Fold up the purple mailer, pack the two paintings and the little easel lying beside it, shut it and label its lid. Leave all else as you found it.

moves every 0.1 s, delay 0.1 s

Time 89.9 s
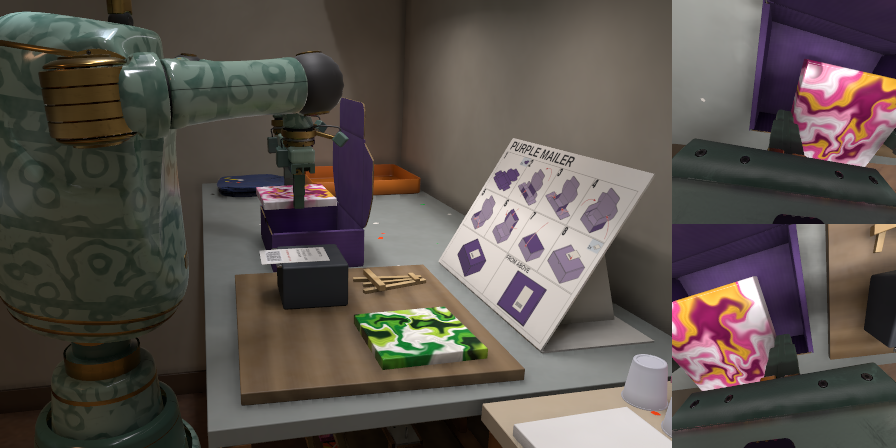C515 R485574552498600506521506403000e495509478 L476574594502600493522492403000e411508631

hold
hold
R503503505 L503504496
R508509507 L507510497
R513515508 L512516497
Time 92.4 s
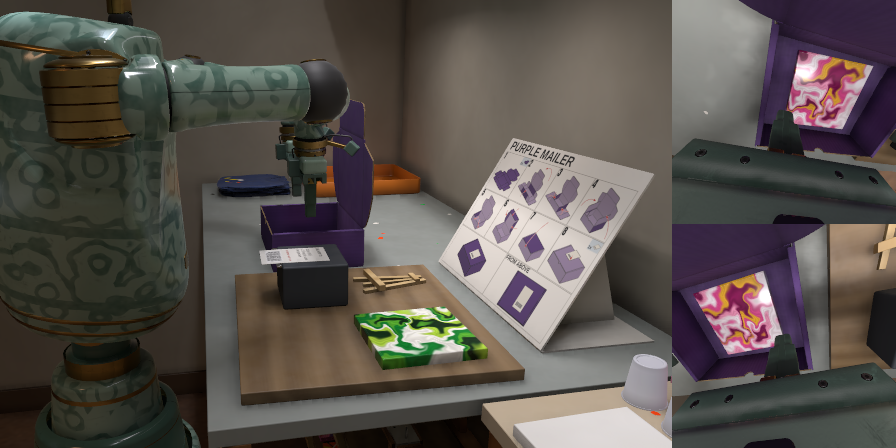C515 R490578552498600509522509403000e497512476 L480578598503600492521491403000e413509631

hold
R500499498 L499498498
R504496488 L496492490500499500500
R509491476 L493485480
R516486460 L489476467
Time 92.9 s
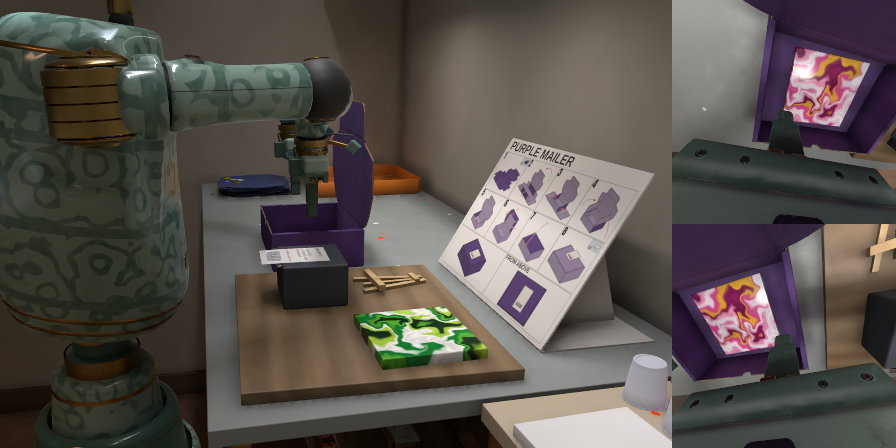C515 R492577549499600509522509403000e498511474 L479576596502600492522491403000e413509631

R520484449e520489450 L485469458
R522486444e517490446 L484467454
R522491443e513493444 L486469452
R522497442 L495478450
R523502442499499501500 L506488448
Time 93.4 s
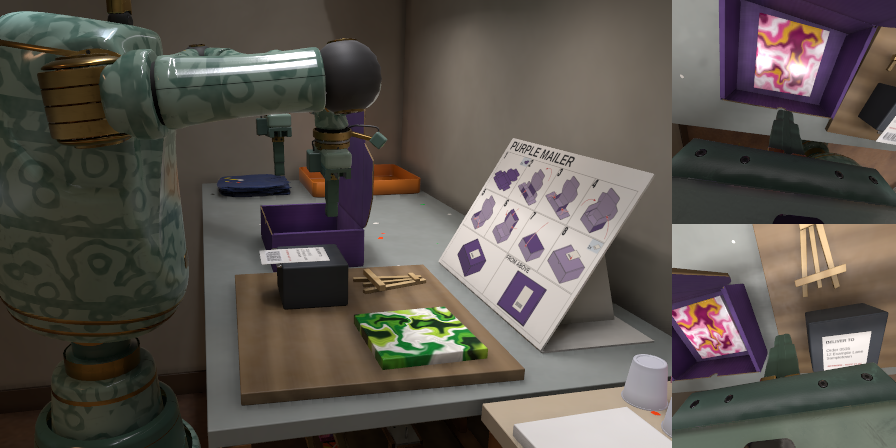C515 R503570521499600509522510403000e507506448 L472560572503600493522492403000e419503630

R524505441 L515496445
R523505441 L520501444e563484469
R523504441 L522504443e561488463
R523504441 L522504443
R523504441 L522504443
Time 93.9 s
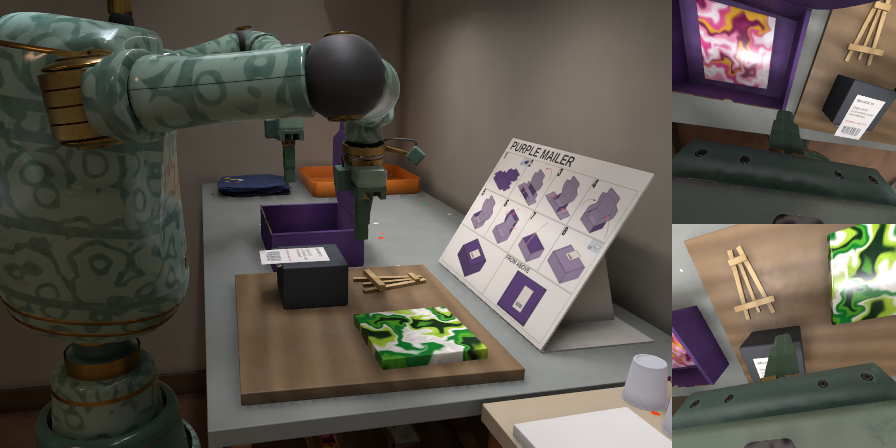C515 R516572489498600509523510403000e506505417 L481560543502600493522493403000e450493616

R523505442 L523504443499499499500
R523505442 L523504443
R523505442 L522504443
R522509443 L523505444
R521515444 L525507446
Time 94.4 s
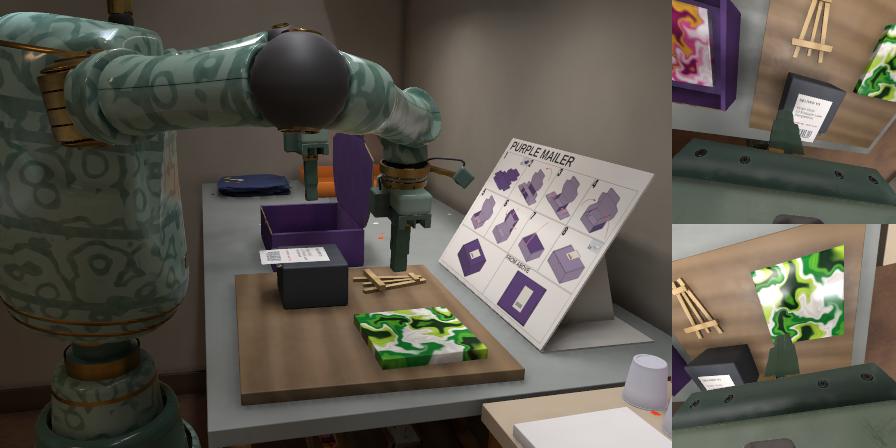C515 R529575458498600509523510403000e496506393 L493562512502600493523493403000e475493589

R521521446499499500500 L529515453
R520523449 L534523461
R516519460 L537528468
R511513472e497494497 L538530472
R506507484e501487502 L539531473
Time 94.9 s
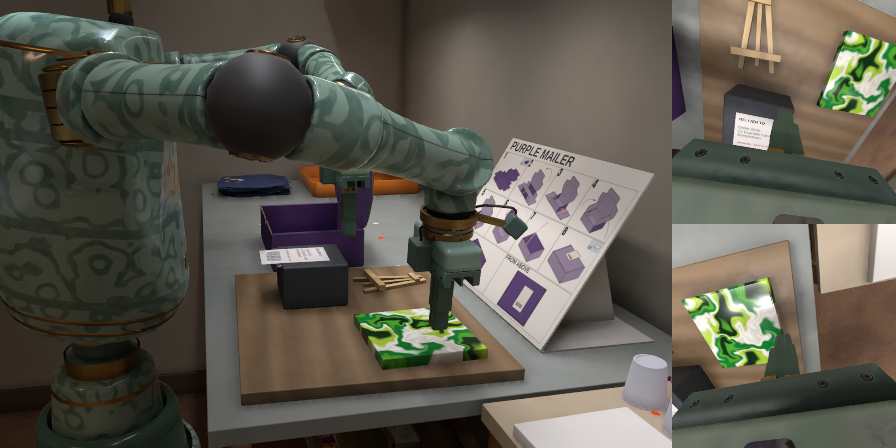C515 R539586432497600509524510403000e488510382 L510573490501600492523492403000e485501563

Re501492502 L540532474
R500499499 L534527477
L525520483
L514511491
L506504497
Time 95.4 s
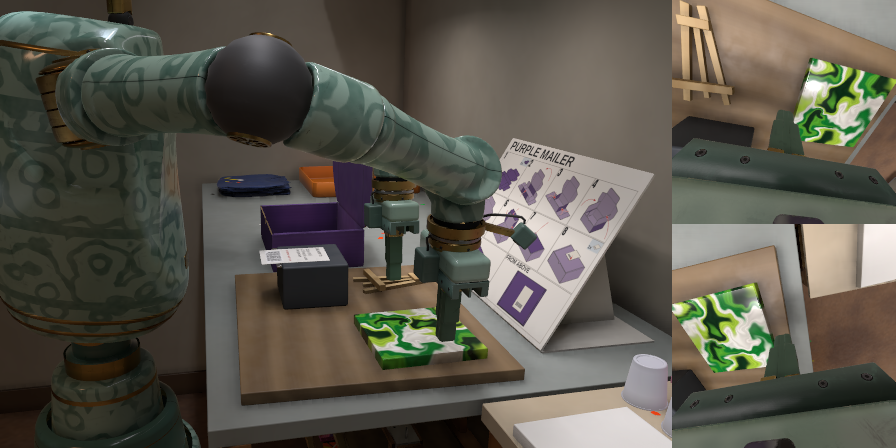C515 R540587429498600509524509403000e488507382 L526586479501600492523492403000e485514541

hold
hold
R498510502500501500500 L500510499
R496521503 L500520498500501500500
R496523503500501500500 L500523498
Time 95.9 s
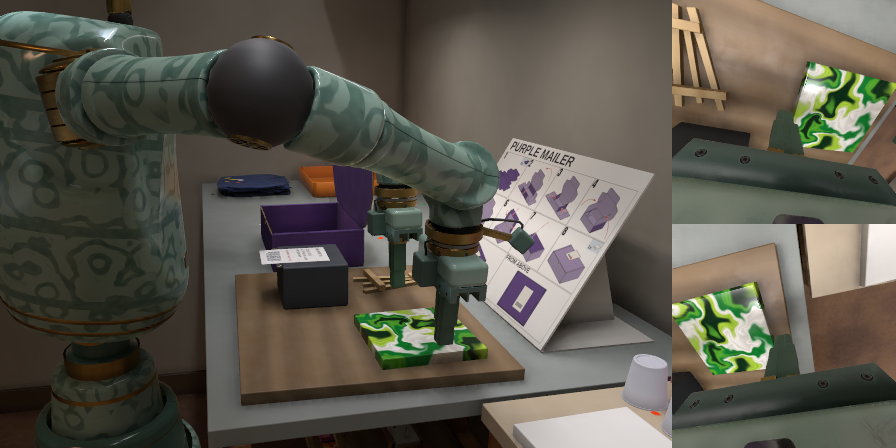C515 R539590430498600509523509403000e489508382 L528590478502600491523491403000e485516539

R497519503 L501520498500501500500
R498516502500501499500 L500516498
R499512502 L499512498
R499506505 L501507496
R498501507 L502502494
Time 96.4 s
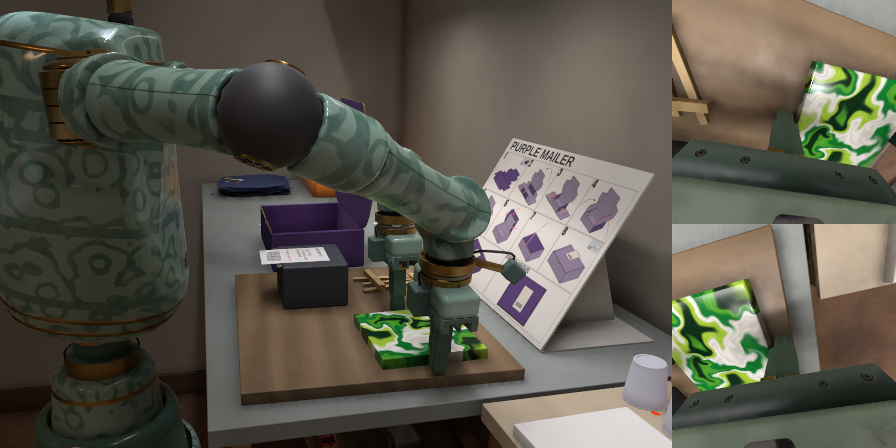C515 R539600431498600509522509403000e490512384 L528600476501600491522491403000e483523535

R498499508 L501499492
R498498508 L501498493
R498493505 L500493495
R498485505 L499485497
R496474508 L496474501
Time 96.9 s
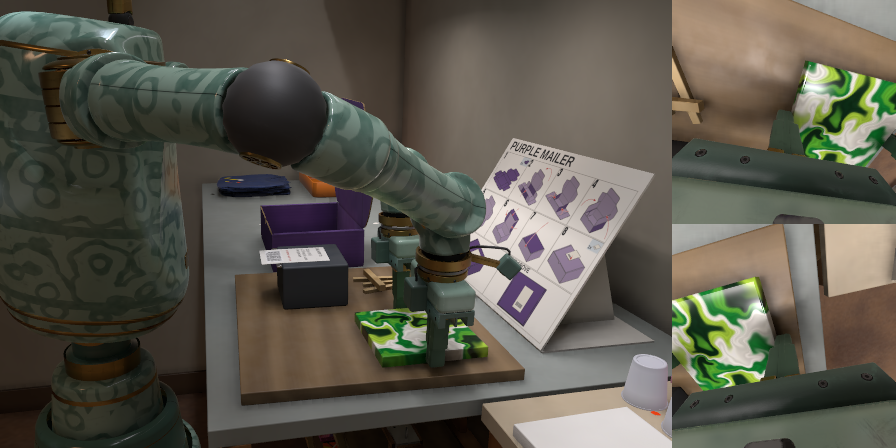C515 R538598433499600508521508403000e491512385 L529598474501600492522492403000e482524531

R493465514 L493465506
R489459520 L489459513
R486458526 L486458518
R483464532 L482464523
R480473536 L479473528
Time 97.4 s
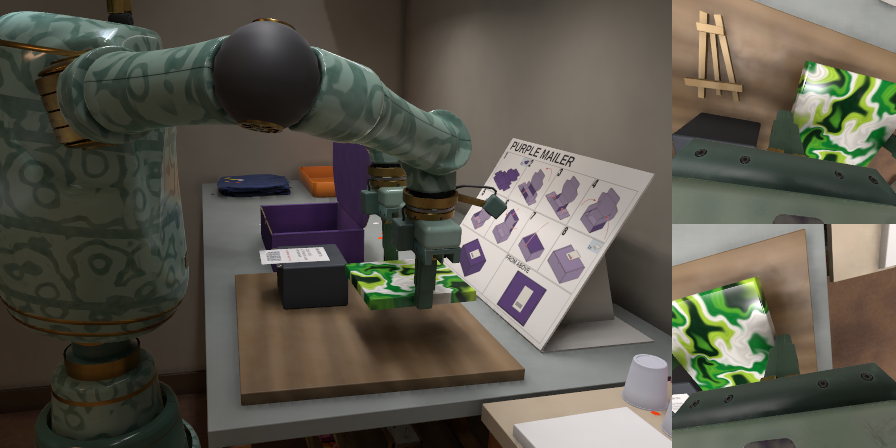C515 R533579442499600507521507403000e490504384 L525579482502600493522493403000e486510544

R477484541e510490515 L477484533
R474493546e514492521 L475493538
R473498548 L473497540
R473498548 L472498540
R472498548 L472499539
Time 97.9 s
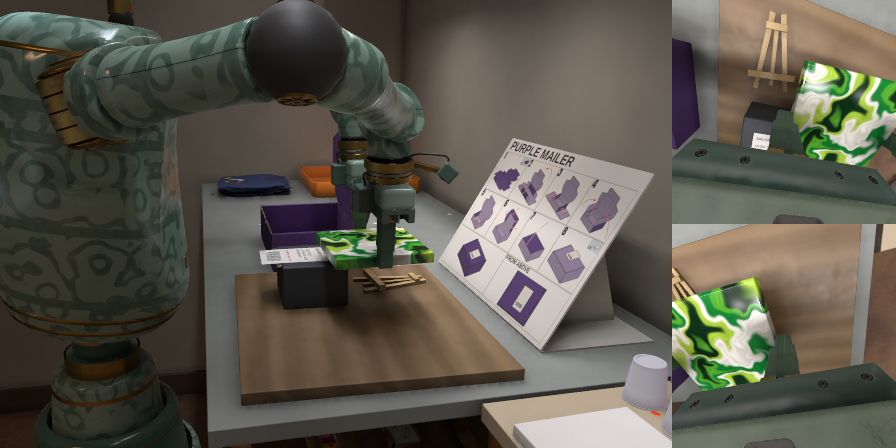C515 R521574463498600507521507403000e496499393 L512574504503600493522492403000e483501570

R472499548 L473499540
R473499549 L473498540e479500546
R473499549 L473498540
R473498548 L473499539
R473498548 L473499539
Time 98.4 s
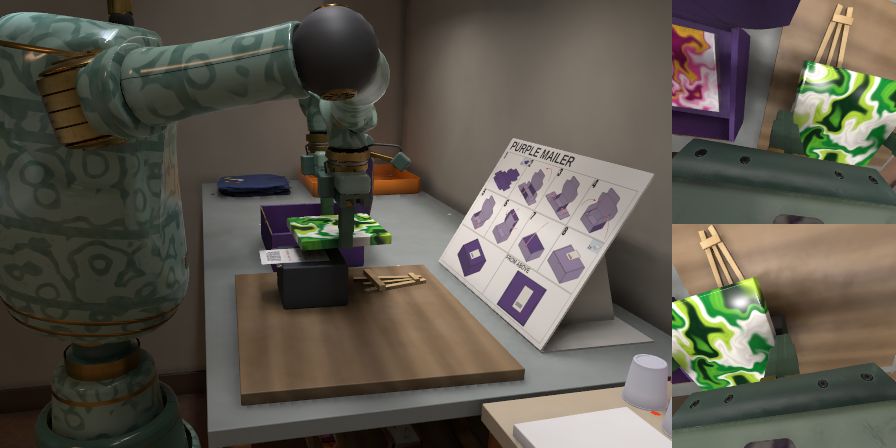C515 R507574487498600506521506403000e504499412 L498574528503600493522493403000e473499595

R474499549 L474498540
R476499550 L476499541
R480499552 L480499542
R484498553 L485499544
R487498554 L487499545
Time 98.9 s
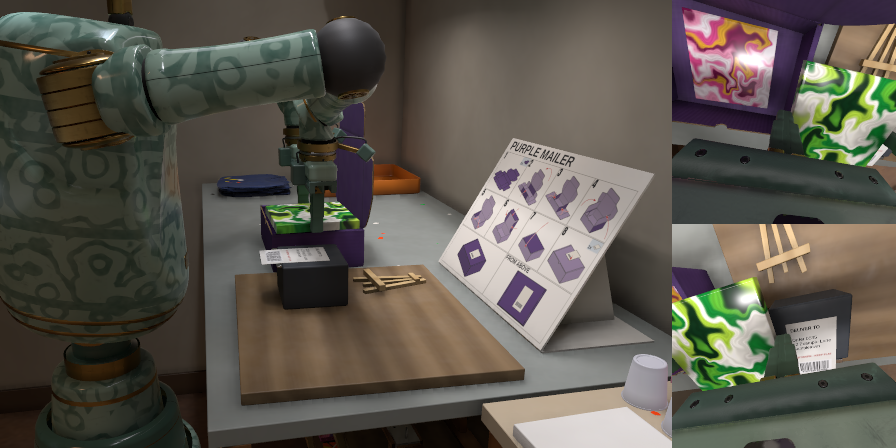C515 R495574511498600506522506403000e508500437 L486574552503600493522493403000e453499616

R488498555 L488499545
R488499555 L489499545
R489499555 L489499545
R489498555 L488499545
R489498553 L488499543
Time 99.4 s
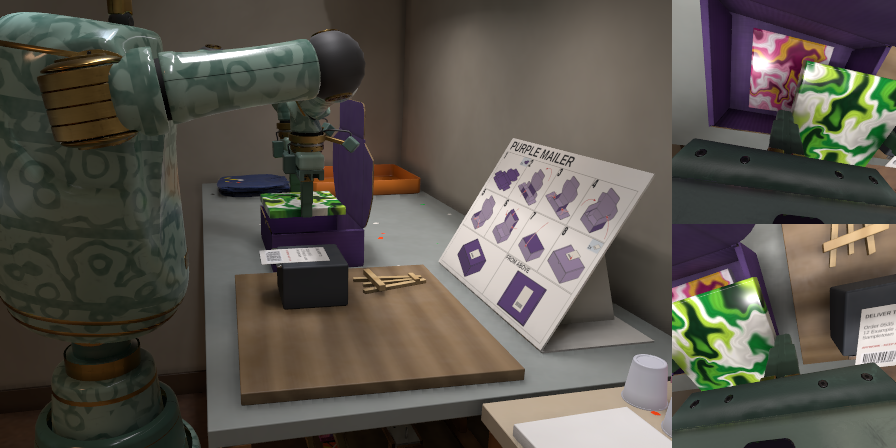C515 R489574538498600505522506403000e503502463 L480574579503600493522493403000e427503629

R490498544 L490500534498500501500
R492498533 L493500523
R496499519 L497499509
R499499509
L499499495
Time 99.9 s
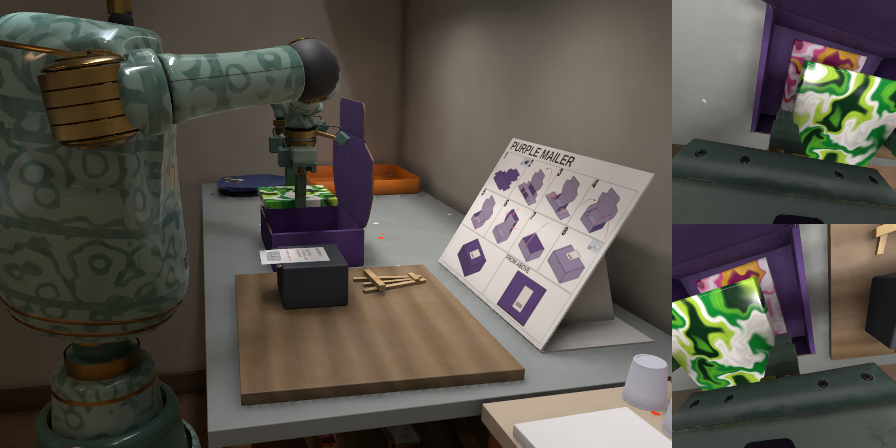C515 R485574553498600506522506403000e494504480 L477574595502600493523492403000e411509631

hold
R499500505 L499500495
R503505506 L503505495
R508511507 L508511496
R512518509 L513519497
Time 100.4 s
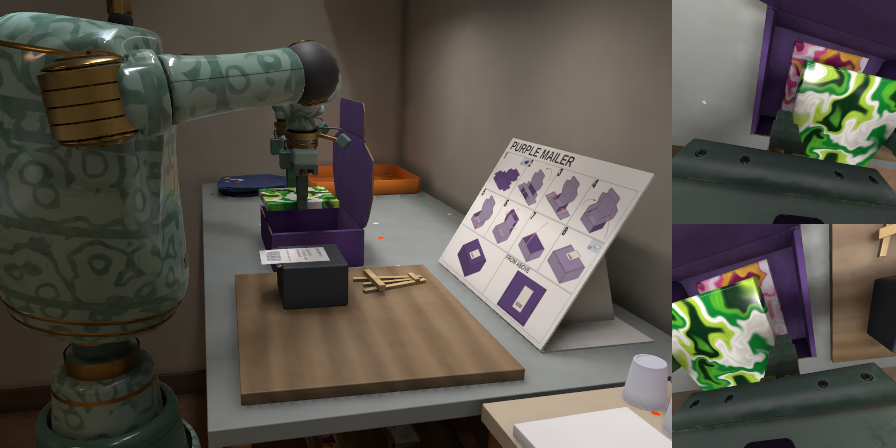C515 R487576554498600506522507403000e494505480 L478576595502600493523493403000e412508631

R514525509 L515526497e521496498
R511533508 L512533496
R507536507 L508536495
R503531507 L504531495
R501523507 L502523494
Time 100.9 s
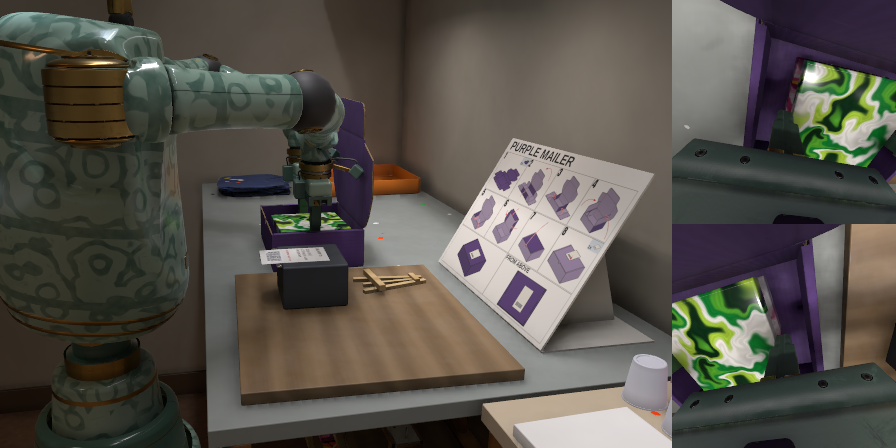C515 R493592555497600506521506403000e492516483 L484593596501600493523493403000e422509630

R499517506 L500517493
R498513504 L499513494
R499506500 L499506499
R500498495 L498498503
R501488495 L498489504499501500500e490503502
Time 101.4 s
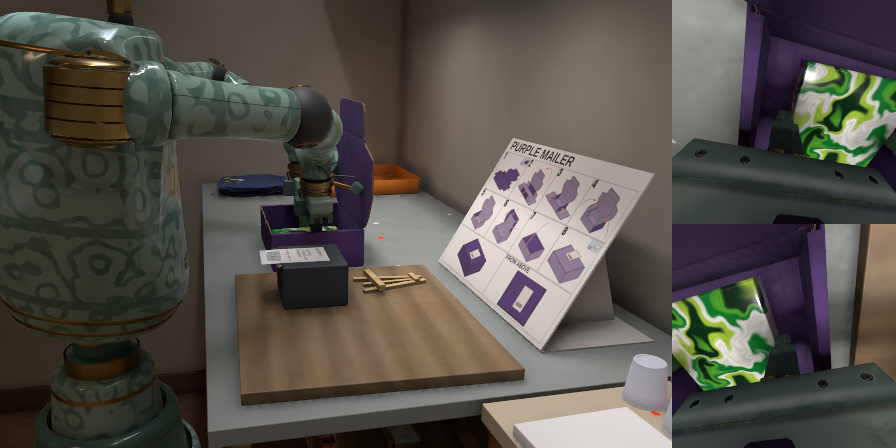C515 R493599555498600507522508403000e491521483 L484599597502600492522492403000e425511630

R501478496 L498478502
R497465496 L494465501
R493458495 L492457501
R492462495 L492462500
R494473495 L492473500
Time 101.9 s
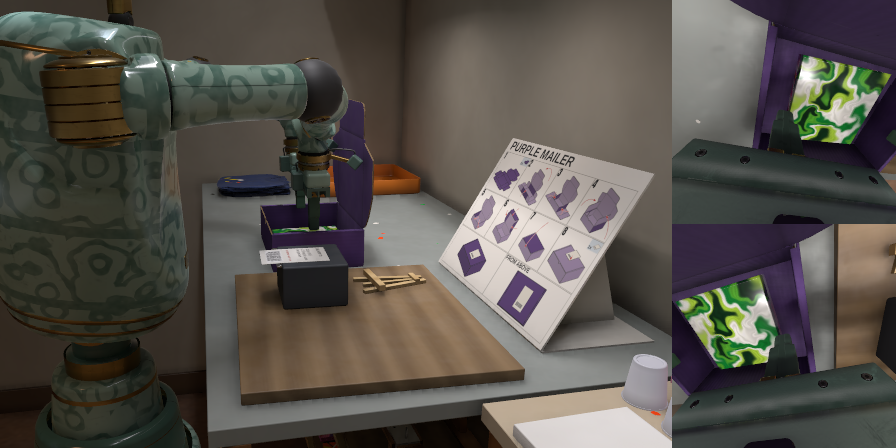C515 R492583553499600509522509403000e495511479 L482583598502600492522491403000e417510631

R497486497 L495486500
Re501501499
hold
hold
R499499500 L500499500
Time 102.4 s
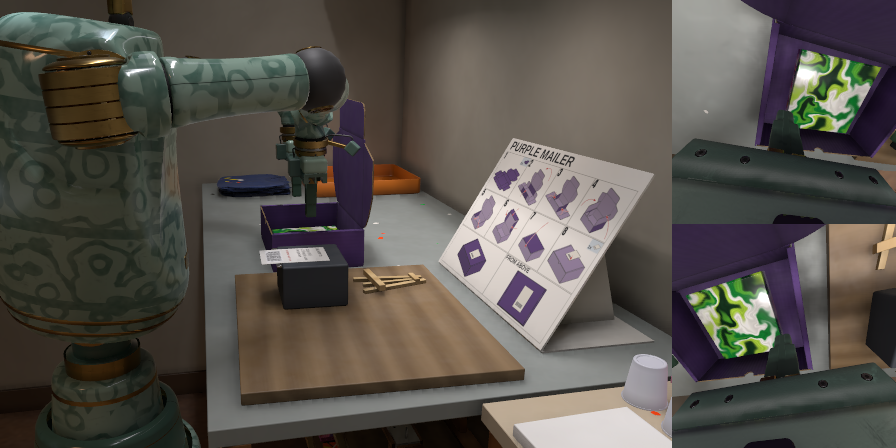C515 R491578552498600508522508403000e496507477 L480578598502600492522491403000e413510631

hold
L500499500
hold
L500499499
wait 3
B500502503
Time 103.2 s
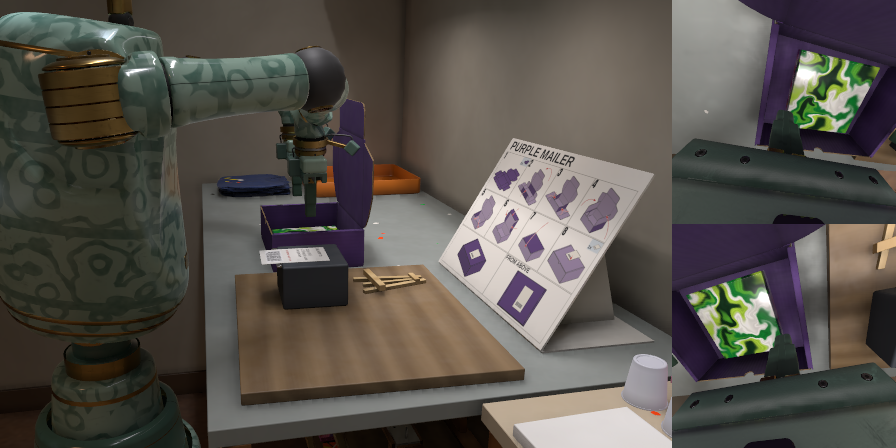C515 R490578552498600508522508403000e496507477 L480578598502600492522491403000e413509631

B500509510
B500519521
B500529532
B499536540
B499541545
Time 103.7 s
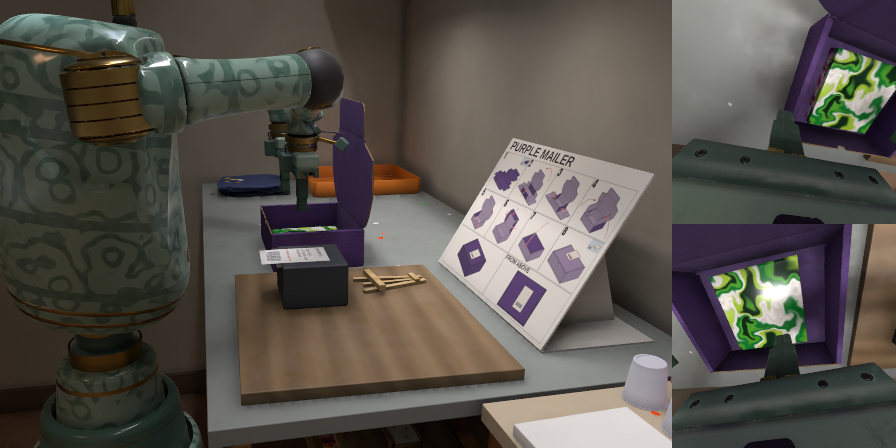C515 R484578568497600508529509405000e495507490 L470578614502600492529492405000e403509639

B499543548
L499499500 B499543548
B499541546
B499536540
B500529532
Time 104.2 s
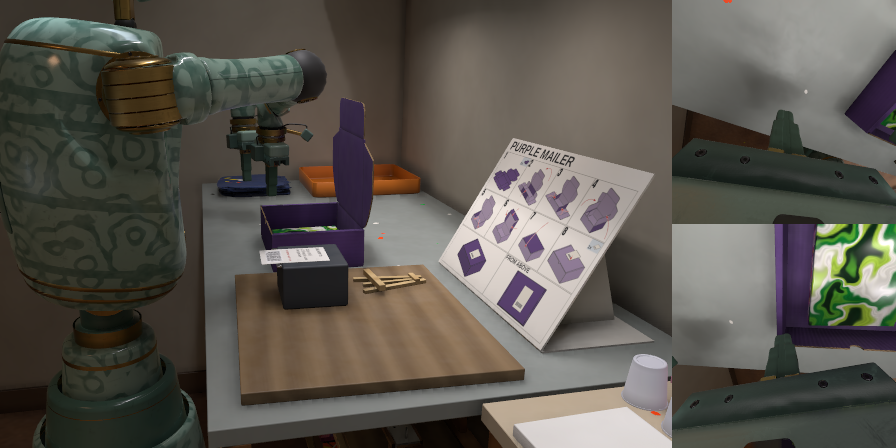C515 R465578601496600507544508411000e488507529 L444578643504600492544491411000e371509659

B500520522
R501499498 B500509510
hold
hold
hold
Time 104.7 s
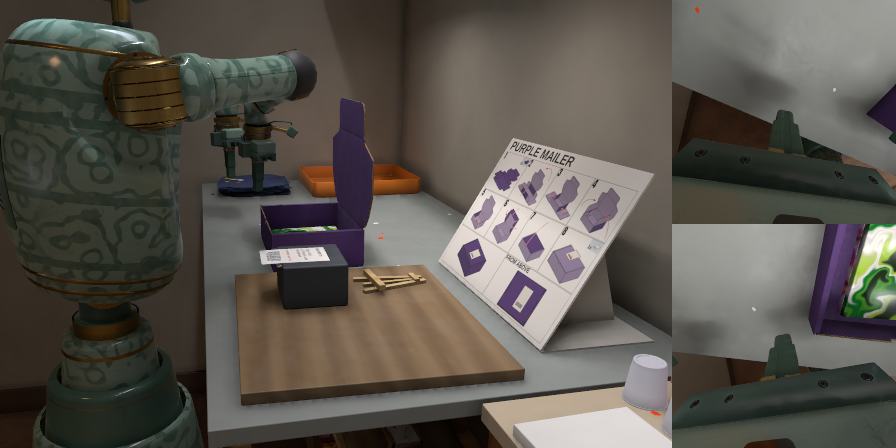C515 R455578613496600507550508414000e483507544 L431578654504600492550491414000e358509665

hold
hold
hold
hold
hold
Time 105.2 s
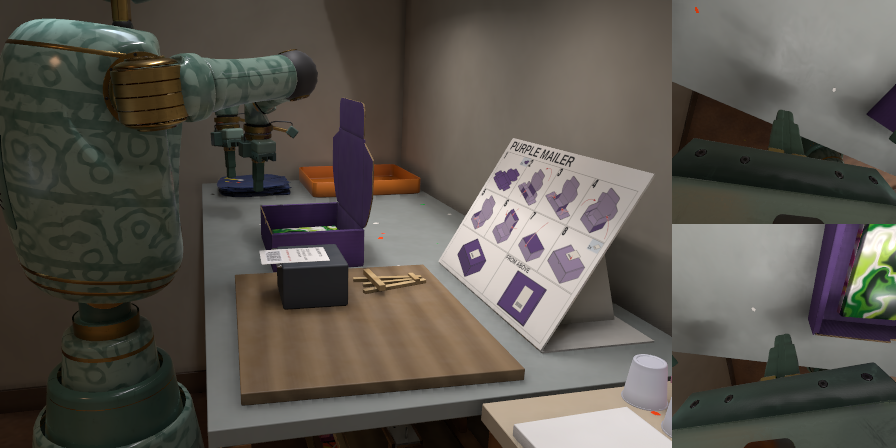C515 R455578613496600507550508414000e483507543 L431578654504600492550491414000e358509665

R505494490
R513488478500501500510
R521482465500501500506
R526478455499502500507
R528475451
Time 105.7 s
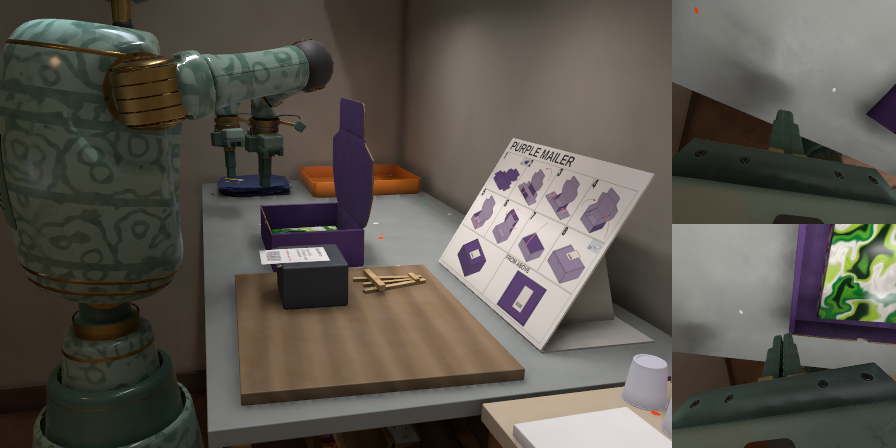C515 R462572602496600508549509413004e491503536 L431578654504600492550491414000e358509665

R528475450498501500506
R528475450498502500500
R529477450498502500506
R530483449498502500500
R531491448498503500511
